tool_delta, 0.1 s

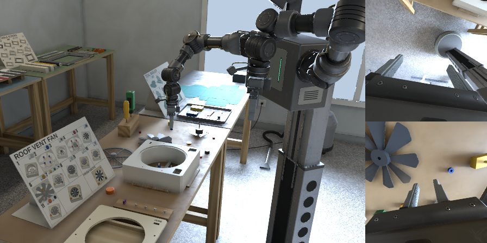R -36 810 1954, 1 100 0, 3 0 100, 36. L 248 422 1157, 0 100 0, 28 0 96, 110. Base. Camera 878, 1 38 93, 100 -3 0

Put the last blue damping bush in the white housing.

R502553510500500496500 L500500500 B500500500
